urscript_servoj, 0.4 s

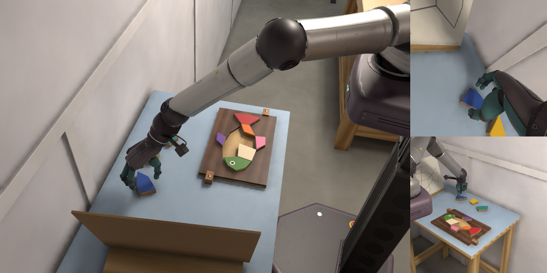R joints -44 85 -31 63 -72 -30 83, 617 351 42, 0 0 -100, 66 75 0, 56, tips 15 11 125, 24 83 126, 6 82 126, -10 40 66, -21 39 59. Torso joints 880. Base. Camera 204 923 909, 26 -66 -71, -92 -38 1
servoj([-0.7678, 1.4909, -0.5398, 1.0941, -1.2528, -0.5282, 1.4570])
rq_move(105)
set_thumb([0.015, 0.011, 0.125])
set_index([0.024, 0.083, 0.126])
set_middle([0.006, 0.082, 0.126])
set_ring([-0.010, 0.040, 0.066])
set_little([-0.021, 0.039, 0.059])
set_torso([0.880])
set_base([0.000, 0.000, 0.0000])

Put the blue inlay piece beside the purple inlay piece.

servoj([-0.7548, 1.5346, -0.5273, 1.0556, -1.2234, -0.5158, 1.4254])
rq_move(167)
set_thumb([0.015, 0.020, 0.125])
set_index([0.024, 0.073, 0.126])
set_middle([0.006, 0.073, 0.125])
set_base([0.000, 0.000, 0.0001])
